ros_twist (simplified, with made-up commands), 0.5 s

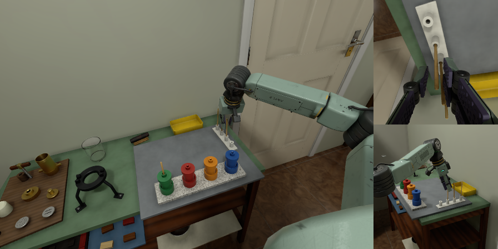R 817 68 124, 34 2 -94, -9 100 -1, 22. Base. Camera 184 201 596, 80 6 -60, 1 -100 -8

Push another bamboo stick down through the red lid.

twist: {linear: {x: 0.001, y: 0.000, z: -0.015}, angular: {x: 0.02, y: 0.01, z: 0.00}}
gripper: {position: 0.000}
cmd_vel: {linear: {x: 0.000, y: 0.000}, angular: {z: 0.000}}
